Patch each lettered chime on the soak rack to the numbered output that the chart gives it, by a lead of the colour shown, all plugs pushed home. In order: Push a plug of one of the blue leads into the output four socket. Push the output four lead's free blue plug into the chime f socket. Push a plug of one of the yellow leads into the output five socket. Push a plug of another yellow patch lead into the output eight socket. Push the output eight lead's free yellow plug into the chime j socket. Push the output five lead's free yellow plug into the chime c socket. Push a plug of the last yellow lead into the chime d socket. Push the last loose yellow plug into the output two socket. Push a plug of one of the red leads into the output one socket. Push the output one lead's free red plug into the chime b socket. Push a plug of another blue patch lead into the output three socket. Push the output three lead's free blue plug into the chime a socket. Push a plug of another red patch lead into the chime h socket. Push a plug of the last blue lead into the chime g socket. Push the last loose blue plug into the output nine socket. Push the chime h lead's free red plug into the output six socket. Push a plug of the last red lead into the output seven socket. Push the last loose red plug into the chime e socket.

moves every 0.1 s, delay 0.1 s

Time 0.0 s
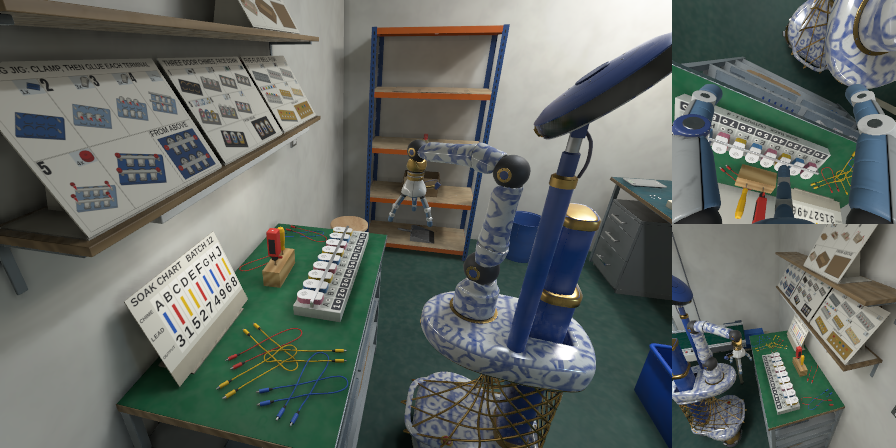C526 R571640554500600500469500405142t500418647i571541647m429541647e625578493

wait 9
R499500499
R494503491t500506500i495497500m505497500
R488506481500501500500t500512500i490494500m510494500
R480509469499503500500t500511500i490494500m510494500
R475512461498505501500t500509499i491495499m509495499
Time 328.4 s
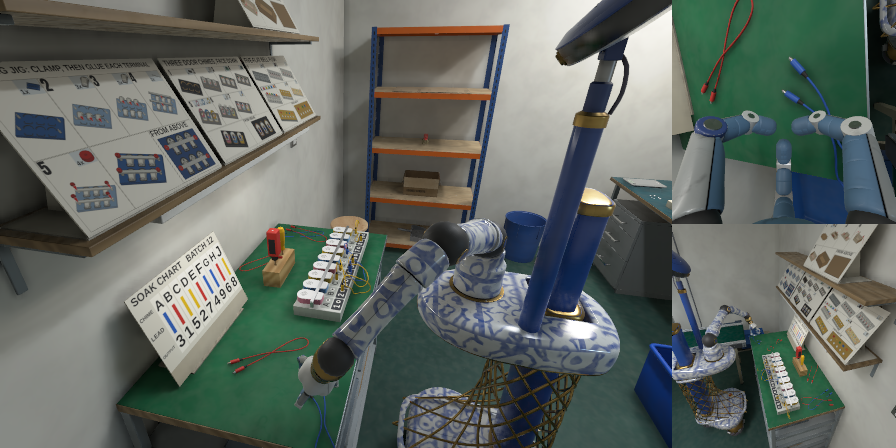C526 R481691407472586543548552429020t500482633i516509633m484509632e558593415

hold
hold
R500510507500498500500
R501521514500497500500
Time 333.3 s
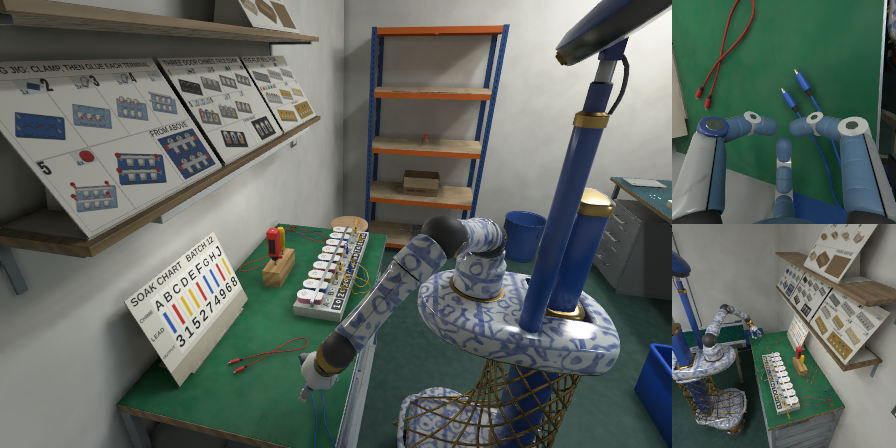C526 R481695415469586541552551432018t500482633i515508632m485508632e557590417

hold
hold
R502491495
R503481489
R504472484
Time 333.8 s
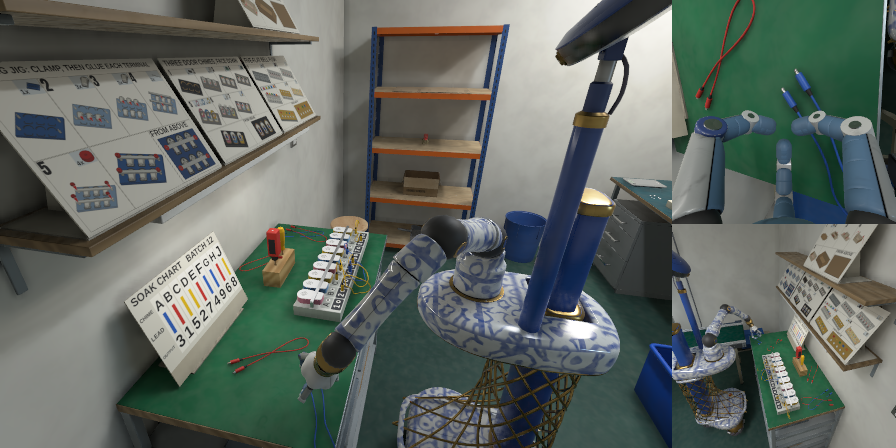C526 R481693413469586541552551432020t500482633i515509632m484509632e558588417

R504471482
R502484486
R501500492
R500507496
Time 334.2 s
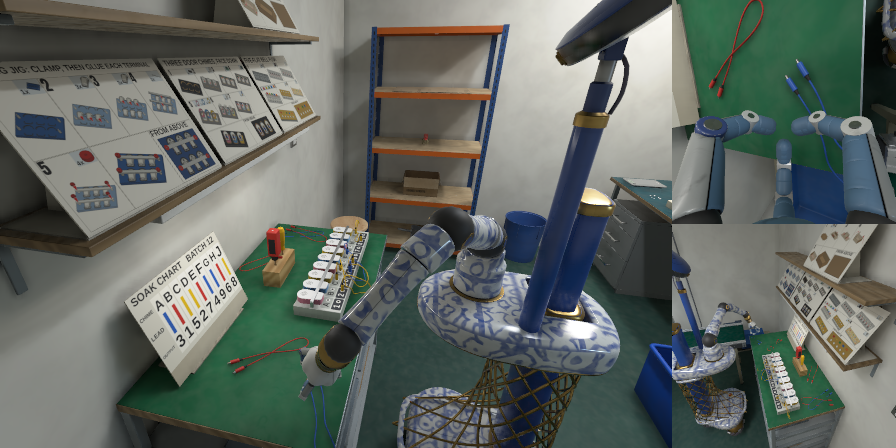C526 R483685407469586541552551431020t500482633i515509632m484509632e560586417

hold
R501501499
hold
hold
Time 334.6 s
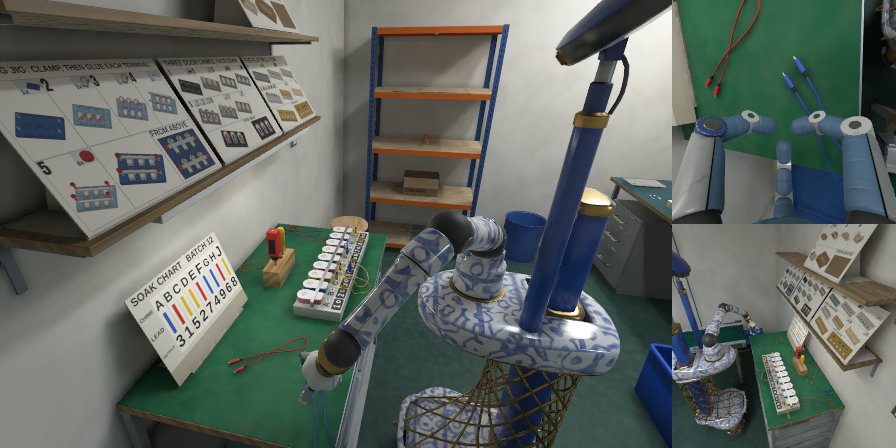C526 R483686406469586541552551432020t500482633i515509632m484509632e560587416

hold
R498508508499507500500
R497517516498516500500
R495524521498524499500
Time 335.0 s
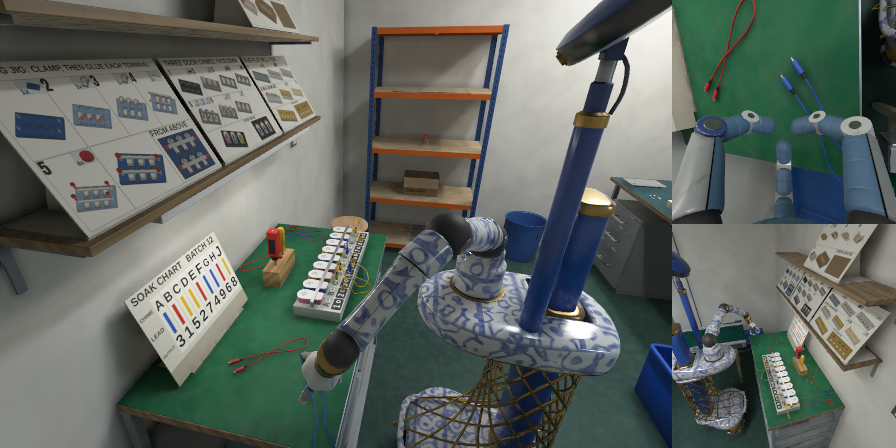C526 R482690409474586543544550426020t500482633i515509632m484509632e557590417

R495525521499528499500
R496524520500528499500
R497524519501527500500
R497522514502520500500
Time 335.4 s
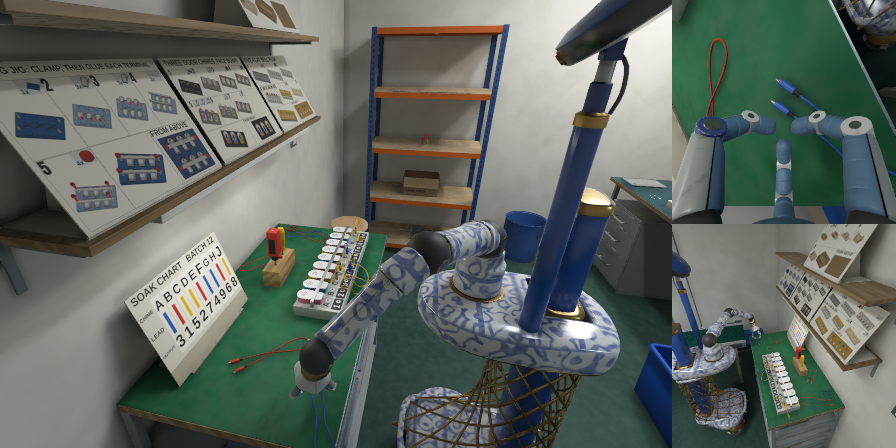C526 R481700418493587549513550414020t500482633i515509632m484509632e548604419

R498521509502513500500
R499517504501507500500
R500514502
R500511501
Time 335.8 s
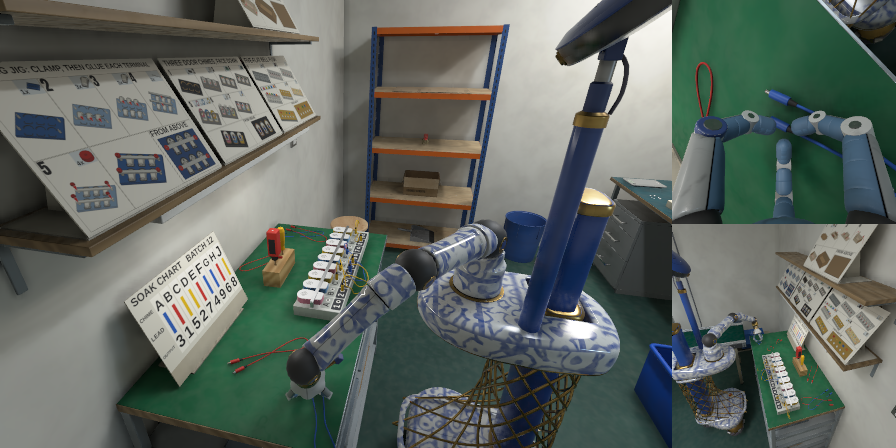C526 R481707420500586552501552414020t500482633i515509632m484509632e544614421

R500510500
hold
R500505501i500502501
Ri500503502m500503502
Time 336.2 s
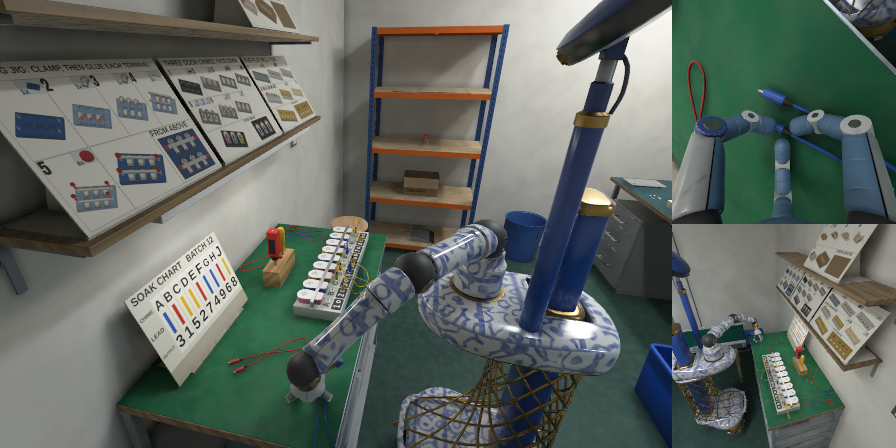C526 R481709420499586551501551414019t500482633i516506631m485507631e544615421

Ri500504502
hold
Ri499505502m500504502
Rt500504499i497502501m502502501
R501504503t500506500i495500501m504500501
R502503503m504499501
R502504504t500502500i495499500m505499500
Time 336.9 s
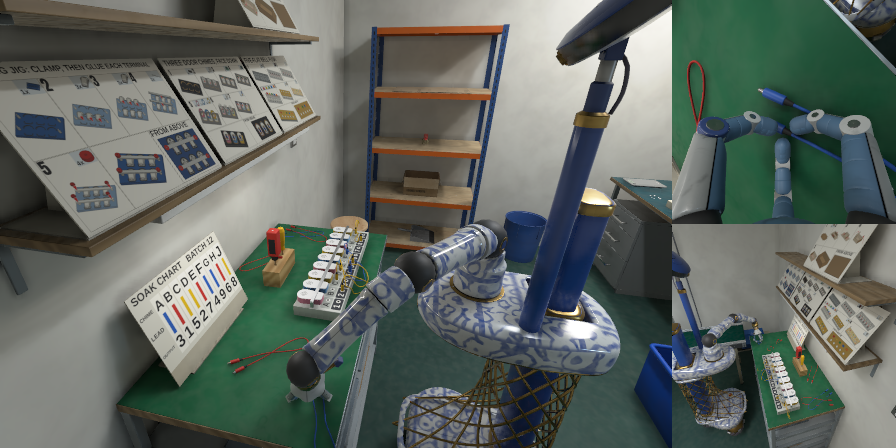C526 R481708420499586551501551414015t500486633i515507633m486507633e544614421

R501506503t500499500i500501500m505498500
Rm505498500
Rt500502499i497499498m503499498
R500503503t500504498i494498497m504498496
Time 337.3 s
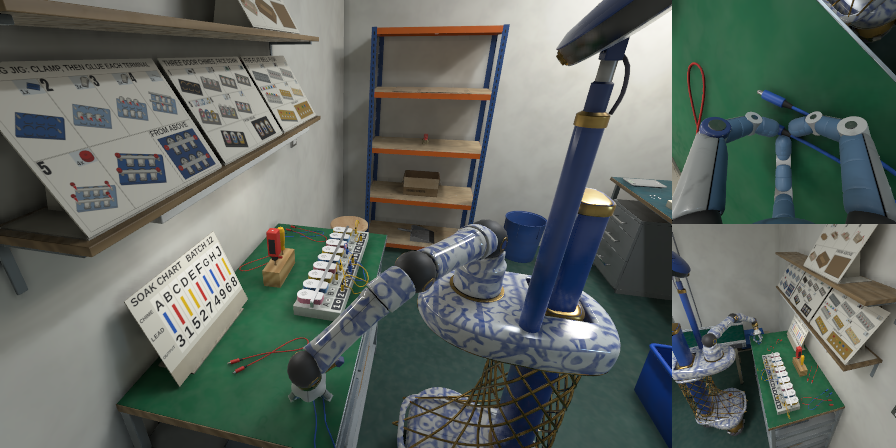C526 R481708420500586551501551414012t500485632i514507632m490505633e544614421

R500499503
R499494503i495498498
R499488503m502499499
R500482501t500502499i496498498m504499498
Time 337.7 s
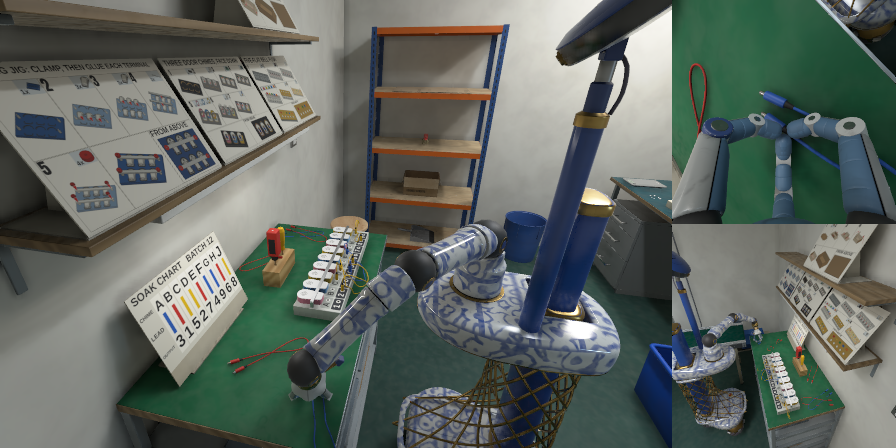C526 R481707421500586551501551414005t500489631i510506631m491504630e545612421

R500477499i495498497
R500476500t500503499i495498497m505498497
R500477501t500503499i494498497m506497497
R501485501500500500500i493497496m507497496
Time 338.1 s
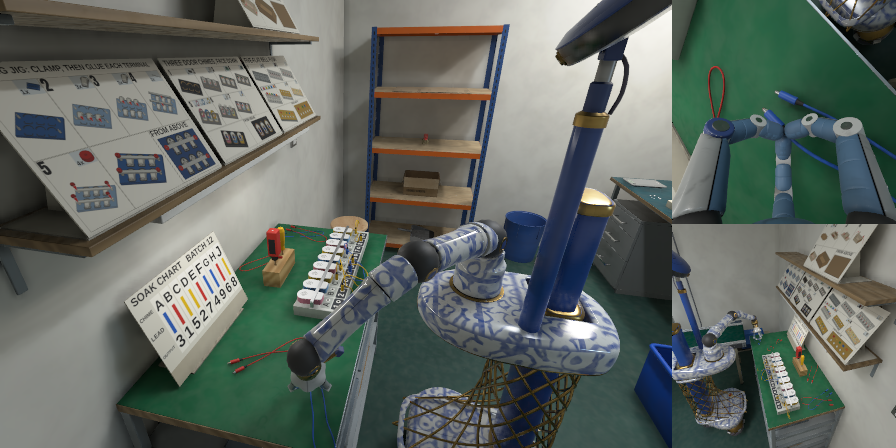C526 R481698421499586551501551414003t500491630i509504630m492504631e546605421

R501494500t500503499m508497495
Ri492497495m508497495
Rt500503499
R500499501e502501497
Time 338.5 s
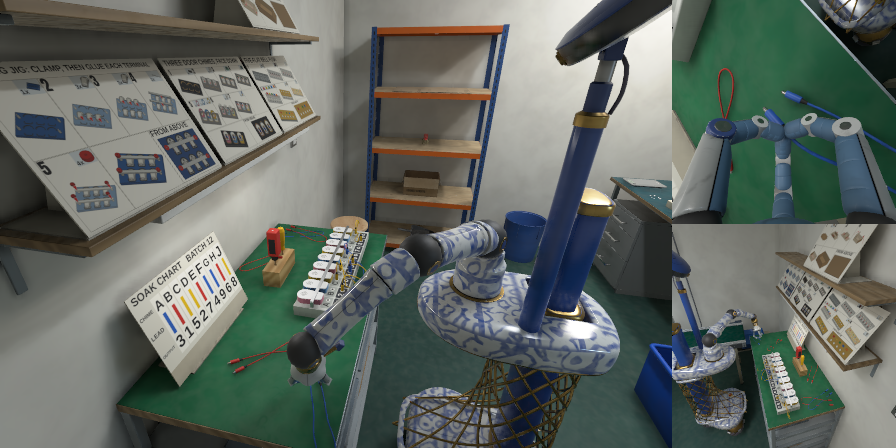C526 R482695421499586551502551414001t500492629i509504631m492503631e547603421

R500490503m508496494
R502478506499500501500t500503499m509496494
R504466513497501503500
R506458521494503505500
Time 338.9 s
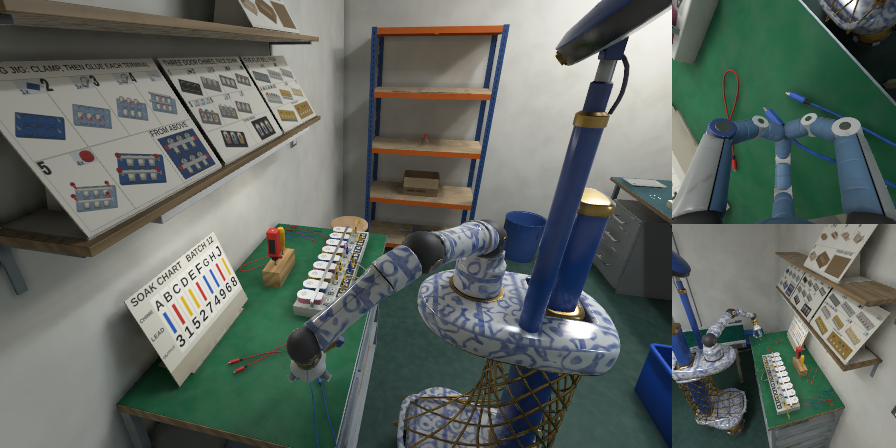C526 R482689422498586550501550414001t500493630i509504631m492503631e549595422

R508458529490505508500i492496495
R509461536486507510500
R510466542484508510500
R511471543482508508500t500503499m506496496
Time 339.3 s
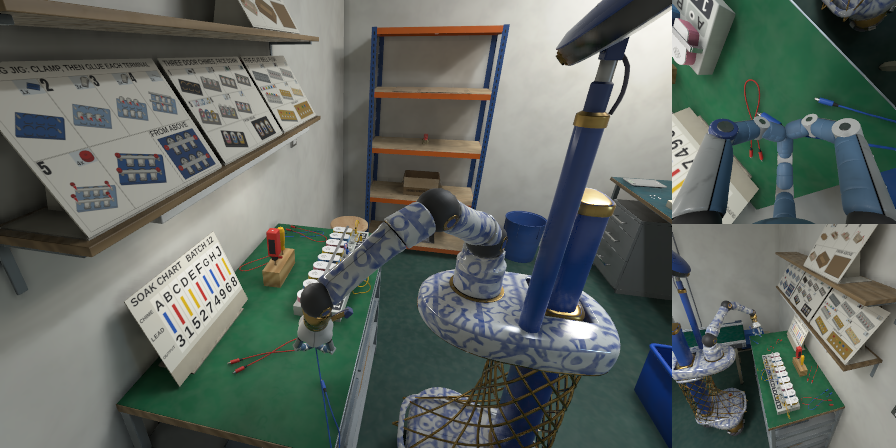C526 R485673434490593536489535407000t500493630i507504631m495504630e558569434

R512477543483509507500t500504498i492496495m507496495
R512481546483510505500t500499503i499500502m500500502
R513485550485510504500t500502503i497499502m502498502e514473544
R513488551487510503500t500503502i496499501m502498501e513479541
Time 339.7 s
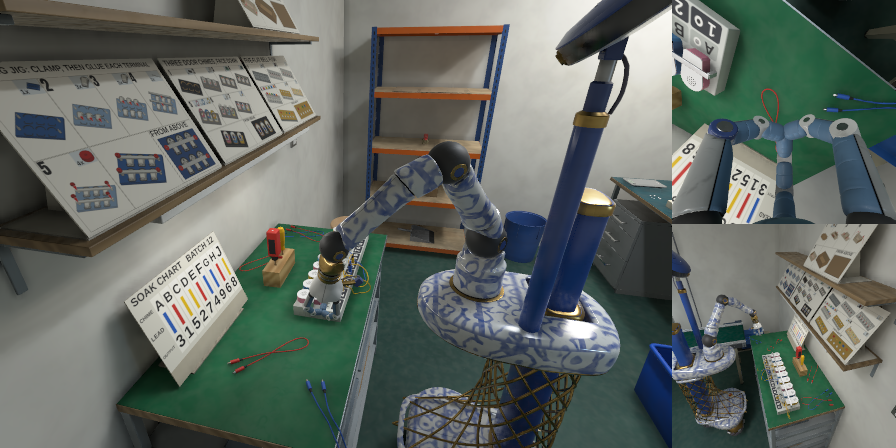C526 R490664452484598514474510404000t500492632i508504633m494504632e565553453

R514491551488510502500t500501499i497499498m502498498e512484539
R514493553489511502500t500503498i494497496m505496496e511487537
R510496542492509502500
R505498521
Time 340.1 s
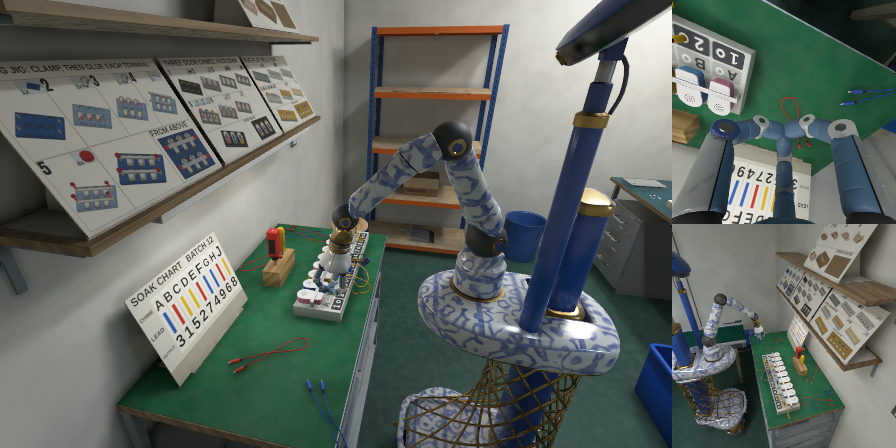C526 R495661474481598500460492409000t500493633i507504634m494504634e570547468

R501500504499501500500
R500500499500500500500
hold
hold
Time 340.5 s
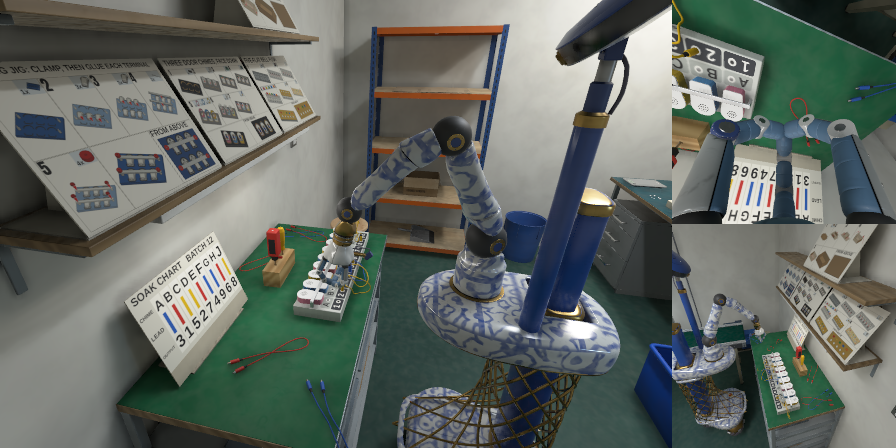C526 R496661476480598499459490409000t500493633i507504634m494504634e570547469

R498503490t500503498m505497497
R495506478499499499500
R492510463498497498500
R490512453498496497500t500502498
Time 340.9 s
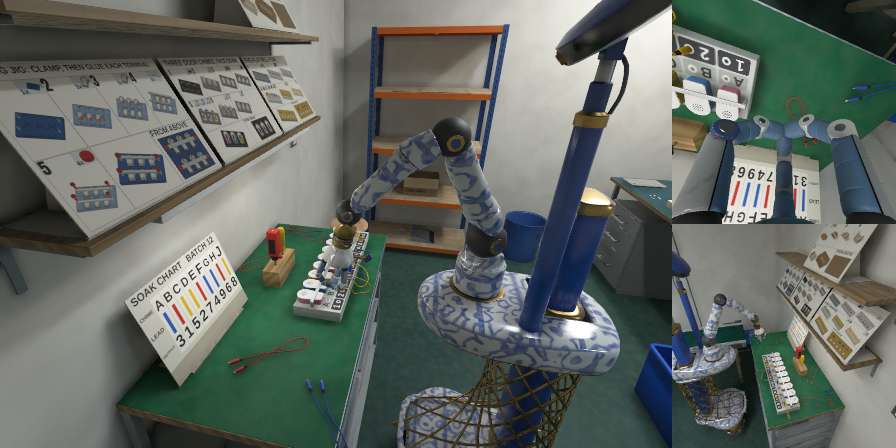C526 R494663468481598497460490409000t500493633i507504634m494504634e568549466

R489514447497495496500
R489515445497495496500m504498496
R489515445496495496500
R488515444496494496500m504498497
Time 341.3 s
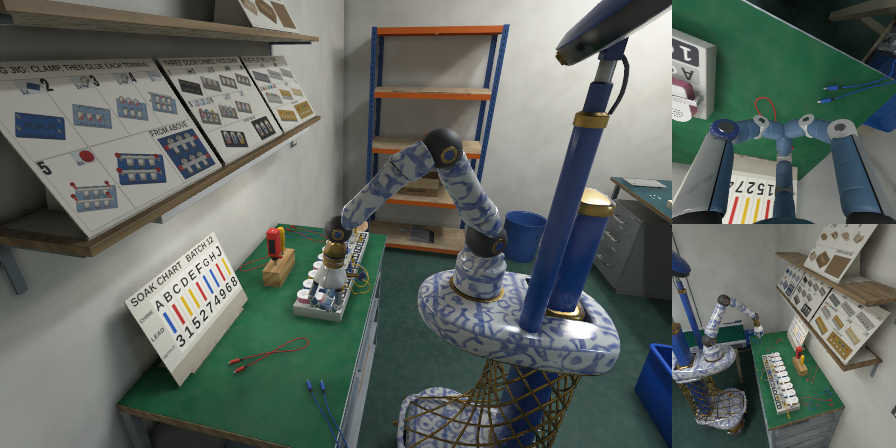C526 R490669448487599494465489407000t500493633i507503634m494504634e560555457

R488515444496494496500i495498496e480523478
R488516445496494496500e482525477
R489515448496495497500e483525479
R491515456496497498500
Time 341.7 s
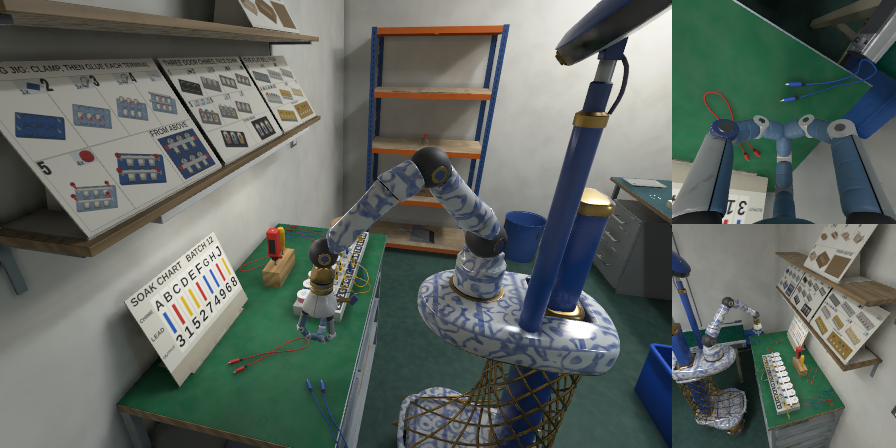C526 R486675425494599488472487405000t500493633i507504634m494504633e552566448

R494515469497498499500
R496515482i496498497
R498510492m504498497
R499504497
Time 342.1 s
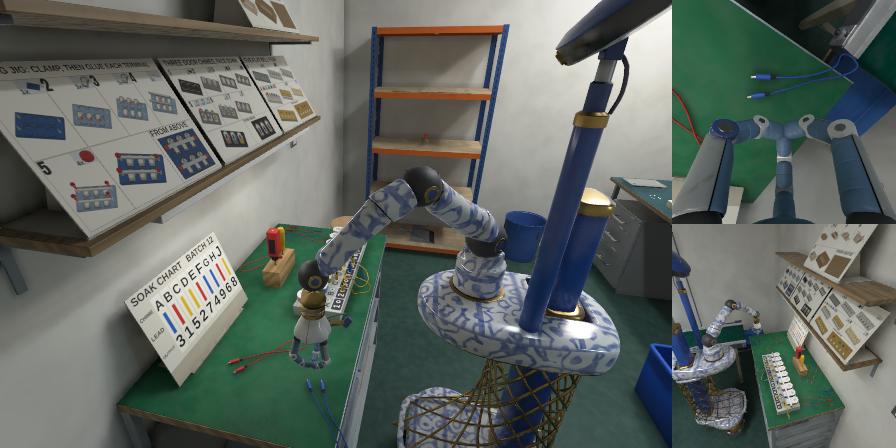C526 R483681413497599485474485405000t500493633i507504634m494504633e548572444

hold
hold
hold
R500500501
hold
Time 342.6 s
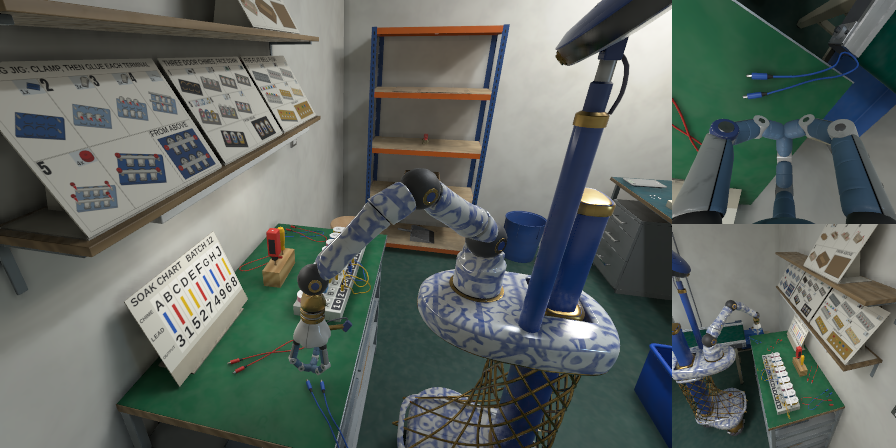C526 R483682413496599485474484405000t500493633i507504634m494504633e548572444

hold
R500500501
Rm503498497
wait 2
Rt500496503i501500501m499500502
Rt500471516i524514515m475514516
Rt500445518i554531516m452528518
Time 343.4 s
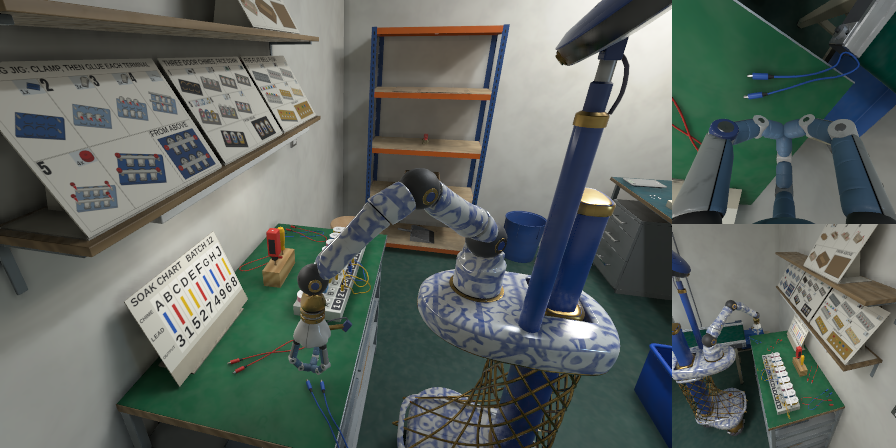C526 R483682413496599485474484405009t500486638i511506638m490506638e548572444

Rt500440511i559534510m440535510
Rt500454500i540523500m458524500
Rt500473495i522513494m475514494
Ri509505497
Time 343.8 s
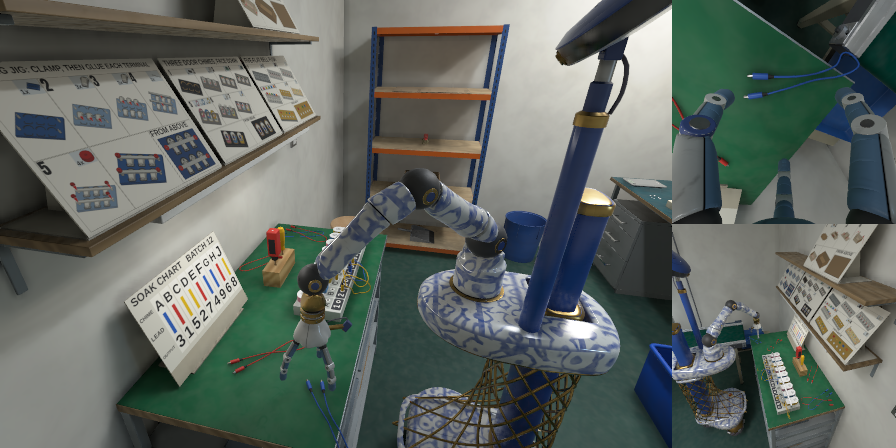C526 R483682413496599485474484405138t500423648i566538649m433539649e548572444

Ri505503498m495503498
Rm499501499
R499505494
R496514485t500501500
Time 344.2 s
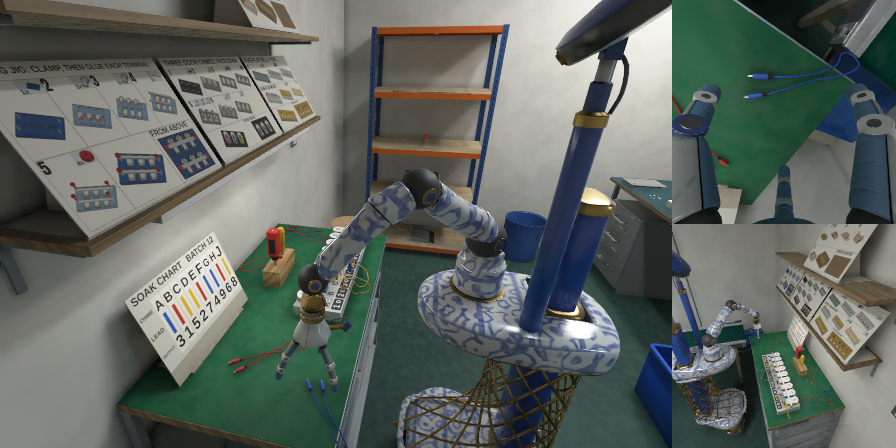C526 R483683412496599485474484405142t500417646i571541647m429541647e548573444

R493523477
R492530473
R494532478
R497529488
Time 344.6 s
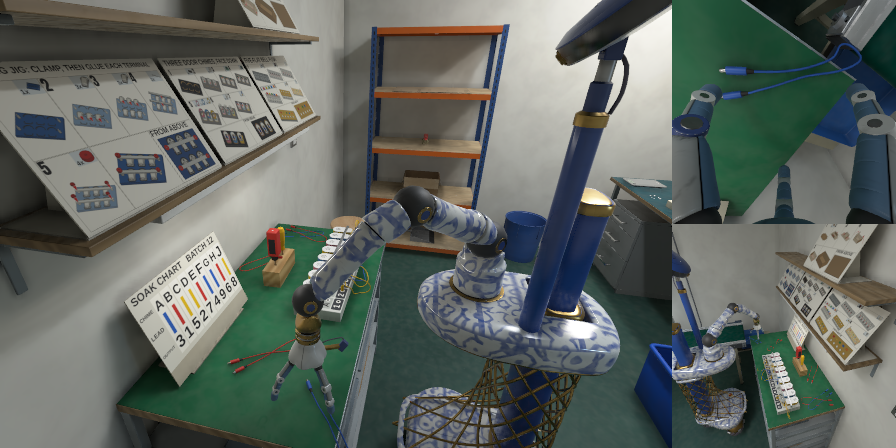C526 R480694403497599485474485405142t500418646i571541647m429541647e543584438

R499523497
R500517500
R500512500
R501509500
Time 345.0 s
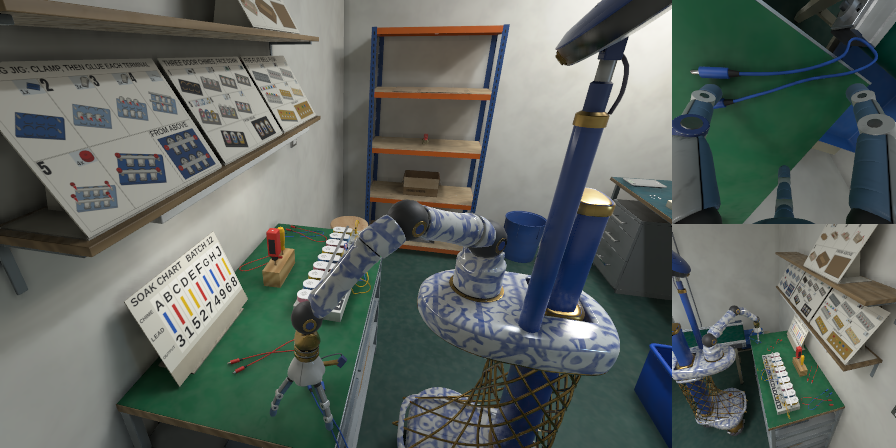C526 R480702402496599485474485405142t500418646i571541647m429541647e541590437

R497505499
R490503496
R484501494
R482500493
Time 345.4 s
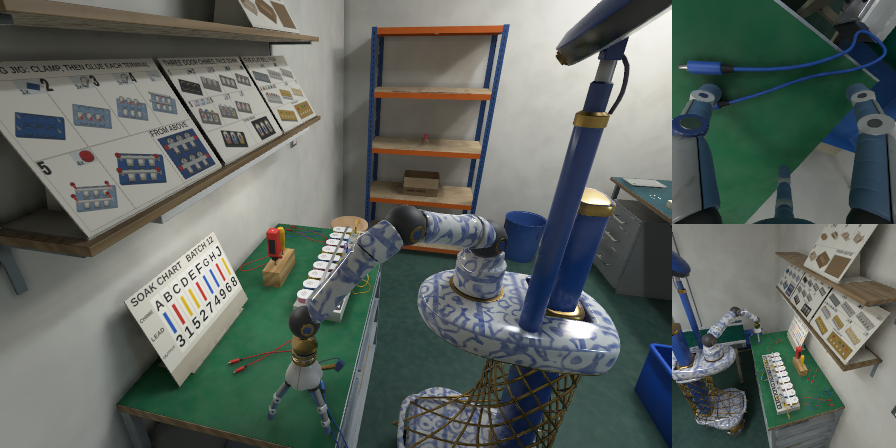C526 R476703400496599485474485405142t500417646i571541647m429541647e539594436

R482500493t500501501
R483500493
R487498495
R493494497
